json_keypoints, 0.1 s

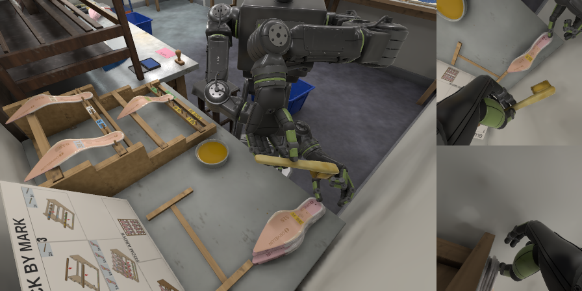R 576 217 836, 96 -1 -27, 4 99 10, 40, tips 14 19 125, 24 74 126, 6 74 125, -10 40 66, -22 39 60. L 653 55 1070, 82 53 -21, 2 35 94, 3, tips 12 -39 123, 21 -56 127, 4 -58 126, -12 -57 121, -28 -65 110. Base. Camera 928 -15 1387, -65 -16 -75, -23 97 -1
{"right": {"points": [460.4, 218.4, 868.5, 574.7, 187.2, 833.0, 577.2, 246.7, 839.1], "thumb": [13.9, 19.2, 124.6], "index": [23.6, 73.9, 125.6], "middle": [6.3, 74.3, 125.2], "ring": [-9.8, 40.1, 66.2], "little": [-21.7, 39.0, 59.6]}, "left": {"points": [554.1, -8.0, 1095.3, 653.1, 59.2, 1080.5, 652.6, 50.9, 1058.5], "thumb": [12.3, -38.6, 122.6], "index": [21.3, -56.0, 127.0], "middle": [3.9, -58.2, 125.6], "ring": [-11.8, -56.7, 120.5], "little": [-28.0, -64.7, 109.6]}, "base": [0.0, 0.0, 0.000]}

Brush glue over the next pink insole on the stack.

{"right": {"points": [461.3, 217.2, 865.1, 575.2, 185.4, 828.4, 577.9, 245.8, 834.9], "thumb": [23.0, 18.3, 124.7], "index": [23.5, 74.2, 124.8], "middle": [6.3, 74.9, 125.2], "ring": [-10.7, 40.1, 66.3], "little": [-21.4, 39.0, 59.1]}, "left": {"points": [559.2, -6.0, 1072.6, 651.3, 70.0, 1057.5, 653.2, 61.5, 1039.5], "thumb": [14.5, -51.5, 118.5], "index": [20.2, -47.4, 123.8], "middle": [3.9, -58.0, 125.5], "ring": [-11.3, -52.8, 118.7], "little": [-28.0, -64.6, 109.6]}}
